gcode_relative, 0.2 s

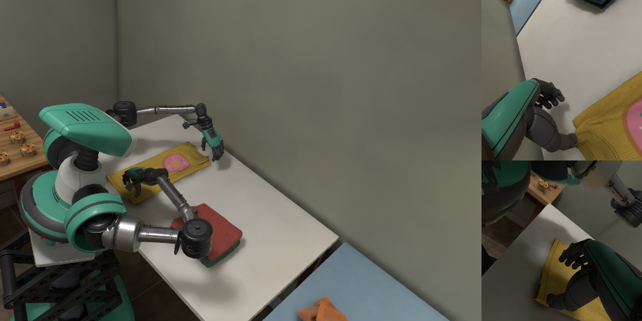R 274 86 76, -6 19 -98, -25 95 20, 61, tips 15 9 125, 21 85 125, 4 85 125, -12 86 122, -28 88 109. L 679 198 77, 10 16 -98, -29 95 13, 62, tips 15 -8 124, 21 -85 125, 4 -85 125, -12 -85 122, -28 -87 109. Base. Camera -71 -1031 1197, 48 63 -61, 86 -48 18

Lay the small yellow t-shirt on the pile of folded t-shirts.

T1 G91 G1 X7.6 Y0.1 Z3.3 A-1.1 B0.3 C-3.7 S68.6
T1 M100 (thumb) 0.0 -2.1 0.0
T1 M100 (index) 0.0 2.5 0.0
T1 M100 (middle) 0.0 2.0 0.0
T1 M100 (ring) 0.0 2.0 0.0
T1 M100 (little) 0.0 2.0 -0.5
T2 G91 G1 X-7.3 Y14.6 Z2.8 A-0.7 B0.1 C-2.7 S68.7
T2 M100 (thumb) 0.0 2.1 0.0
T2 M100 (index) 0.0 -2.1 0.0
T2 M100 (middle) 0.0 -2.0 0.0
T2 M100 (ring) 0.0 -2.5 0.0
T2 M100 (little) 0.5 -1.0 0.0
